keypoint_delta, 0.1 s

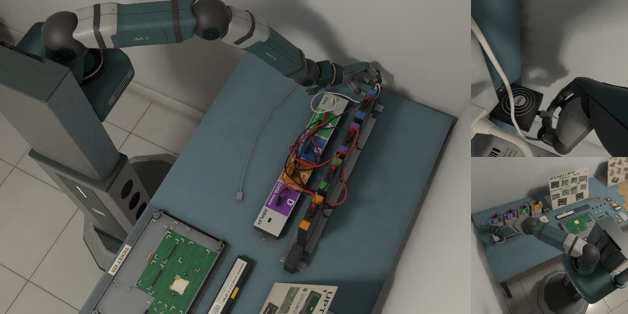R 319 1346 872, 74 45 -50, 59 -7 81, 1, tips 18 34 106, 18 57 108, 6 45 64. Base. Camera 1431, -7 89 45, 100 7 0

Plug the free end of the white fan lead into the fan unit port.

R501501501502500503497501496t501504499i501496498m500500499 B500500500
